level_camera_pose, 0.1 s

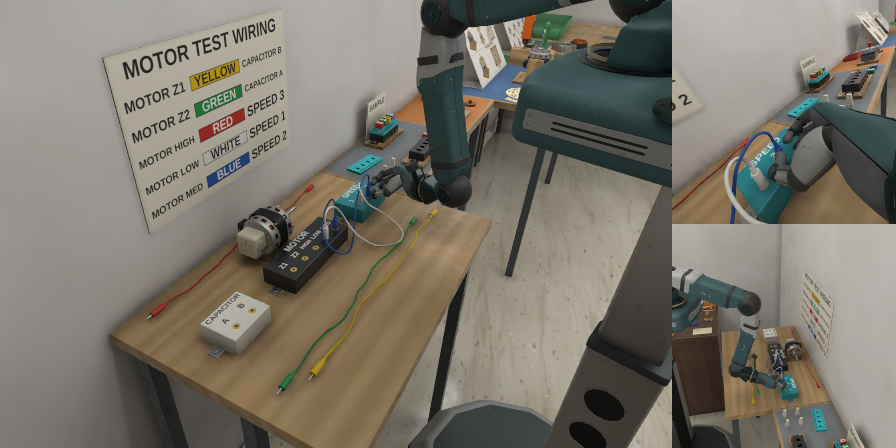R 84 592 1032, -88 46 14, 15 -3 99, 8, tips 18 31 106, 18 64 108, 6 44 71. Camera 1492, 0 56 83, 100 0 0
R521648508412546514515497599008t500500500i500500500m500500500

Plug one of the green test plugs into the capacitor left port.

R525641507414548516515495599008m500500502
